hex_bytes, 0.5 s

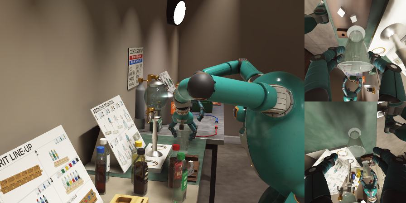R 215 400 1899, -22 87 -44, 90 0 -44, 85, tips 0 -52 145, 12 50 146, -12 51 146. L 155 426 1609, 10 86 49, -98 0 20, 53, tips 0 37 145, 12 -33 147, -12 -33 146. Base. Camera 555, 0 17 99, 100 -3 0

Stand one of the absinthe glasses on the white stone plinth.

80080080080080080051C800800800800800800800800800C5ABBF5796CA80A5E2B2D800800800800800800800800800800800800
